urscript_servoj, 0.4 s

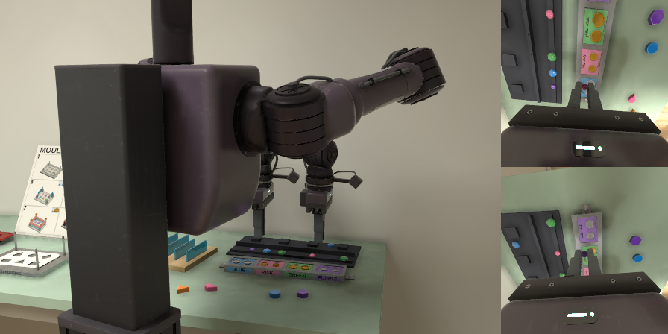R joints 106 29 -118 103 -67 9 61, 466 -117 97, 1 1 -100, -98 -21 -1, 12. L joints 104 16 -113 102 -68 9 97, 434 32 97, 0 0 -100, -98 -21 0, 12. Torso joints 719. Base. Camera -696 -564 497, 86 47 -18, 48 -88 -1
servoj([1.8564, 0.5010, -2.0624, 1.7990, -1.1659, 0.1557, 1.0577]) # right
rq_move(228) # right
servoj([1.8133, 0.2846, -1.9781, 1.7808, -1.1951, 0.1512, 1.6898]) # left
rq_move(228) # left
set_torso([0.719])
set_base([0.000, 0.000, 0.0000])

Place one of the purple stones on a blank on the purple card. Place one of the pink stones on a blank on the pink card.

servoj([1.8718, 0.5687, -2.0769, 1.8688, -1.1702, 0.1396, 1.0418]) # right
rq_move(255) # right
servoj([1.7956, 0.2334, -1.9460, 1.7811, -1.2079, 0.1472, 1.7537]) # left
rq_move(255) # left
set_base([0.000, 0.000, 0.0003])
